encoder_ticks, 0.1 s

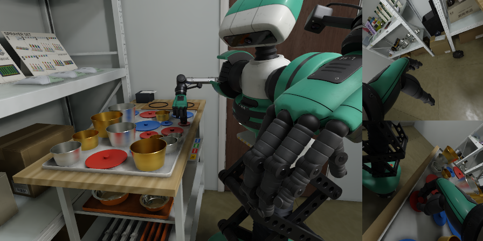R joints 117 137 -107 120 113 -89 -83, 203 -452 27, -2 0 -100, 37 93 0, 16, tips 15 31 125, 24 62 125, 6 63 125, -10 40 66, -21 39 59. L joints -14 69 72 120 86 -103 11, 349 459 268, 0 0 -100, -100 0 0, 96, tips 15 12 123, 21 -106 124, 4 -106 125, -13 -107 122, -28 -104 102. Torso joints 210. Base. Camera 528 629 414, -26 -91 -32, -96 29 -4
3384,3612,825,3413,3332,1038,1102,16,15,31,125,24,62,125,6,63,125,-10,40,66,-21,39,59,1885,2838,2869,3415,3029,872,2169,96,15,12,123,21,-106,124,4,-106,125,-13,-107,122,-28,-104,102,210,0,0,2048

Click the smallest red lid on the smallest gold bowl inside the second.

3383,3612,836,3416,3339,1032,1108,0,16,44,121,22,54,123,6,55,122,-10,40,63,-20,39,56,1886,2838,2870,3415,3030,871,2170,96,15,12,123,21,-106,124,4,-106,125,-13,-107,122,-28,-104,102,210,0,0,2048
